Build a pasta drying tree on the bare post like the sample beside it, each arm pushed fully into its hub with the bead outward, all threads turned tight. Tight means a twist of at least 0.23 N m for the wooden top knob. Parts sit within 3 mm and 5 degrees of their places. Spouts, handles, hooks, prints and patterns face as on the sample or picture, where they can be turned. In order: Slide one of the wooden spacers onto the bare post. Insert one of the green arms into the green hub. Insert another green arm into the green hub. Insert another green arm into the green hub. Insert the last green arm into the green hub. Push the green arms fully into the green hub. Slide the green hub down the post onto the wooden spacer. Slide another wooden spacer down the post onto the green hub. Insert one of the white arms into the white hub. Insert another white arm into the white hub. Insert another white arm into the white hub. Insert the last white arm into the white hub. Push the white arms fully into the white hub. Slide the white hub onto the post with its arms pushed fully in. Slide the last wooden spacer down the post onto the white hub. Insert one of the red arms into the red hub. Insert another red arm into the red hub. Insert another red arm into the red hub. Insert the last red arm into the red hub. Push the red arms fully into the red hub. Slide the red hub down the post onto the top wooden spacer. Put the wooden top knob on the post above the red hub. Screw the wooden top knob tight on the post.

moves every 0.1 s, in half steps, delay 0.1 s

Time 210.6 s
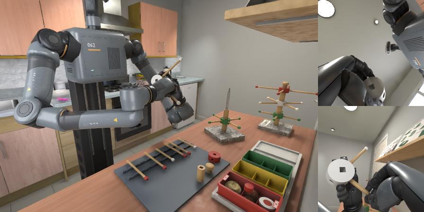C517 R510537421533554578571431517003t516537623i524557624m506556625r486543556e394547381 L500529436429460443492586450045t518487623i526425625m506425625r486457556e498549524

Rt507535481i498479490 Lt503458488i499523494m500522492
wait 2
R495494506
R494492508499498498500
R498490509497494490500
R501488510494488485500
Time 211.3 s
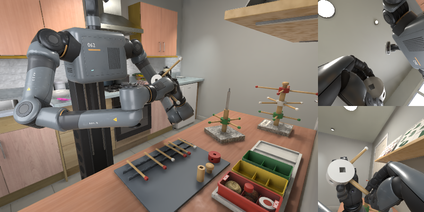C517 R510537421533554578570431518003t516537623i524556624m506556624r486543556e394547380 L500529436429460443492586450045t518487623i526424625m506425625r486457556e498549524

R503486510493488483500
R502488508494490485500
R496494507499498498500 Lt502459488
R489500505508506512500
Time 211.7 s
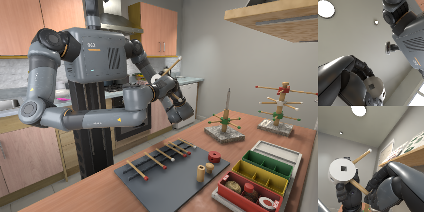C517 R511535421534554577561425525003t516537623i524556624m506556624r486543556e397547381 L500529436429460443492586450045t518486624i526424625m506425625r486457556e498549524

R485504506512512521500
R483506507513512523500e470500496
R485506506511510522500e474500495
R490502507509508516500t509536481m500482490
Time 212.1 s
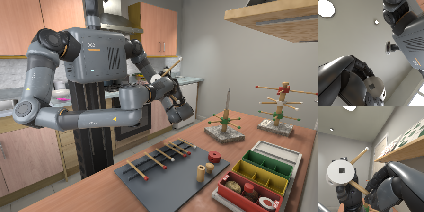C517 R509537421533553578572433515003t516537623i524556624m506556625r486543556e392547380 L499529436428460443491586450045t519486624i526424625m506425625r486457556e498549524

R496496507502500501500 Lt500459488
R500492508495490489500
R505486509490486480500
R505486509492486479500
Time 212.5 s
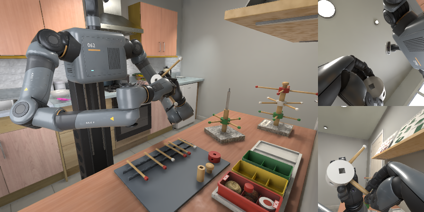C517 R509537421532554578573434515003t517537623i524556624m506555625r486543556e393547381 L499529436429460443491586450045t518486624i526424625m506424625r486457556e498550524

R502490506
R497496505500498500500
R499500502501502504500
R500502500503502503500
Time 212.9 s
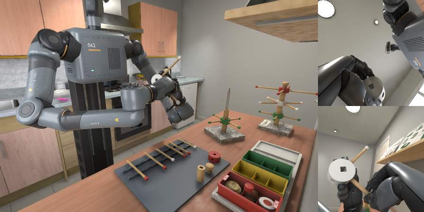C517 R510537421533554578569430519002t518537623i524556624m506555624r486543556e394547381 L500529436429460443492586450045t516486623i526424625m506424625r486457556e498550524

R500502500
hold
hold
R499498502
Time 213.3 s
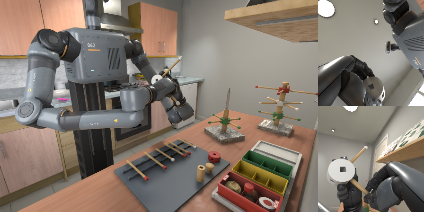C517 R511537421533553578570431518002t518537623i524556624m506555624r486543556e394547381 L500529436429460442492586450045t516486623i526424625m506424625r486457556e498550524

hold
R496492507497498497500
R495486510493494492500
R497484511492492486500
R501484510491488482500 Lm500525490
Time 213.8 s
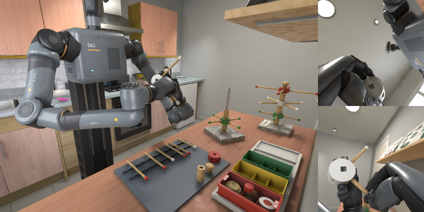C517 R510536421533554577568429520002t518537623i524556624m506555624r486543556e395547381 L500529436429460443492586450045t516486623i526424625m506424625r486457556e498550524

R503486510493488483500
R501486510494490487500t506536480i498479489m500485491
R495494510500498500500 Lt505460488
R490500507508506512500
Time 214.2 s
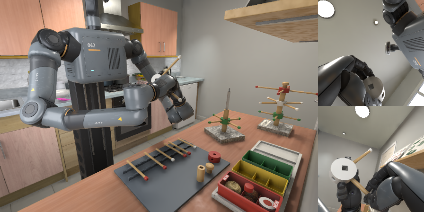C517 R511535421535555576559424528002t518536623i524556624m506555624r486543556e398547381 L500529436429460443492586450045t515486623i526424625m506424625r486457556e498550524

R485506506512510521500
R483506507513512523500
R485504506512512519500
R488502508510508514500
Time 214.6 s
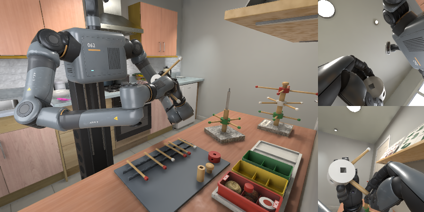C517 R510536421533554577570431518003t516537623i524556624m506556624r486543556e393547380 L499529436428460443491586450045t519486624i526424625m506425625r486457556e498550524

R494496508502498501500 Lt500460488i498525493m500523491
R500492508495490489500
R505486509491486482500
R507486508490486480500
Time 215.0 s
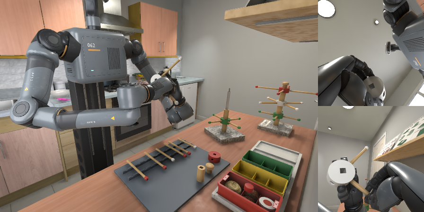C517 R509536421533554577572432516003t516537623i524556624m506555624r486543556e392547380 L499529436429460443491586450045t519486624i526424625m506424625r486457556e498550524

R502490506495492489500
R497496505502498499500
R497500503503502503500
R500502500503502503500
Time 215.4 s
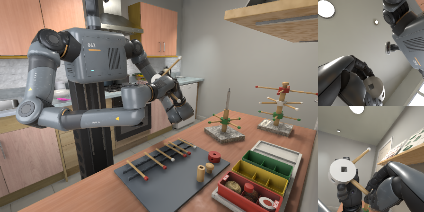C517 R511536421534554577566428522003t517537623i524556624m506555624r486543556e395547380 L500529436429460443492586450045t517486623i526424625m506424625r486457556e498550524

R500502500
hold
hold
hold
